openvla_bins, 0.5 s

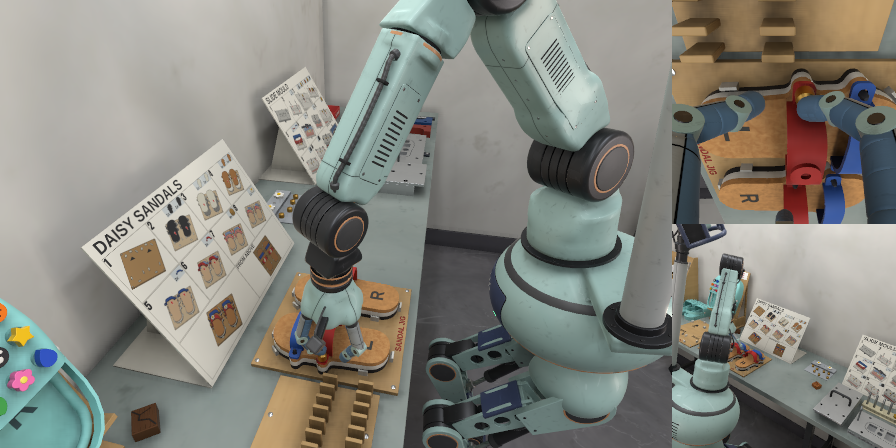R -4 199 673, 1 81 59, -72 -40 56, 88, tips 0 -25 147, 17 10 144, -96 56 128. Base. Camera 587, -1 -84 -54

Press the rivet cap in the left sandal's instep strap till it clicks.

126 95 122 128 128 128 182 128 128 128 133 131 129 128 128 128 128 128 128
